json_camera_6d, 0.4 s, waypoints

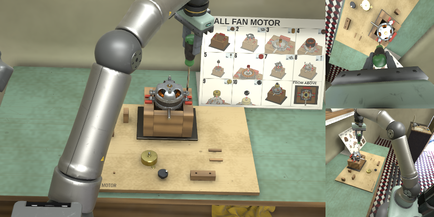R 81 -175 1527, -4 72 69, -61 -57 55, 32. Base. Camera 1191, 4 -75 -65
{"arm": {"position": [0.081, -0.175, 1.527], "rotation": [-0.788, 0.403, -0.466, -0.615, -0.566, 0.549], "gripper": 0.032}, "base": [0.000, 0.000, 0.000]}

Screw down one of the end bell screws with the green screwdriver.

{"arm": {"position": [0.080, -0.169, 1.532], "rotation": [-0.758, 0.428, -0.492, -0.651, -0.547, 0.526], "gripper": 0.022}, "base": [0.000, 0.000, 0.000]}
